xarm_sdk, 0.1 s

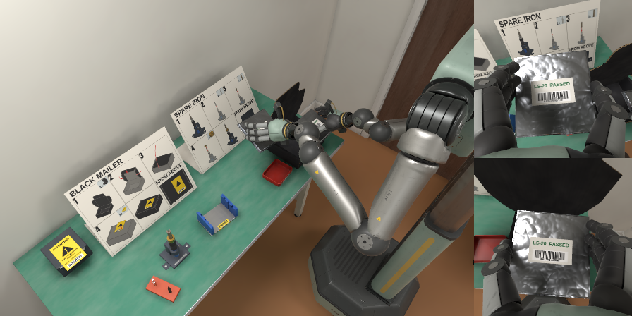R 479 0 177, 79 -1 -62, 9 -99 13, 116, tips 0 -75 144, 23 58 147, 0 58 147, -23 64 146. L 556 262 305, 83 -14 -53, -26 -95 -15, 110, tips 0 69 144, 23 -59 147, 0 -59 147, -23 -68 146. Base. Camera 33 996 1232, 41 -47 -78, -75 -66 0
right.set_servo_cartesian([478.6, 0.5, 177.0, 168.2, -50.9, 14.4])
right.set_gripper_position(782)
right.move_thumb(0.0, -75.4, 144.2)
right.move_index(23.0, 57.9, 146.6)
right.move_middle(0.0, 58.3, 147.1)
right.move_ring(-23.0, 64.0, 145.8)
left.set_servo_cartesian([556.1, 262.2, 304.8, -164.5, -56.3, -28.2])
left.set_gripper_position(745)
left.move_thumb(0.0, 69.5, 144.3)
left.move_index(23.0, -58.7, 147.4)
left.move_middle(0.0, -58.7, 147.4)
left.move_ring(-23.0, -67.8, 145.6)
base.move(0.0, 0.0, 0.0)

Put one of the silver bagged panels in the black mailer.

right.set_servo_cartesian([478.4, 0.0, 177.2, 168.2, -50.9, 14.4])
right.set_gripper_position(674)
right.move_thumb(0.0, -64.8, 147.7)
right.move_index(23.0, 55.9, 147.1)
right.move_middle(0.0, 55.3, 147.6)
right.move_ring(-23.0, 57.0, 147.2)
left.set_servo_cartesian([556.0, 261.5, 305.3, -164.4, -56.3, -28.3])
left.set_gripper_position(644)
left.move_thumb(0.0, 62.1, 146.2)
left.move_index(23.0, -58.4, 147.5)
left.move_middle(0.0, -58.4, 147.4)
left.move_ring(-23.0, -56.9, 148.5)
base.move(0.0, -0.1, 0.0)
